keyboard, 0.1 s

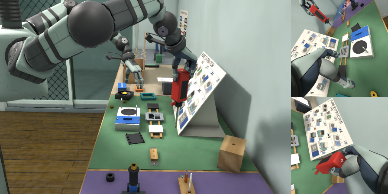R 131 233 787, -1 100 3, 85 -1 53, 35, tips 14 13 105, 19 61 105, 7 61 105, -8 36 46. L -48 369 1111, 1 100 -1, -67 1 74, 81, tips 12 12 102, 21 -89 104, 5 -91 106, -9 -34 55. Base. Camera 495, 1 36 93, 100 -3 0

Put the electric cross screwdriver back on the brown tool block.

R> d25 r2 s14 e9 x15
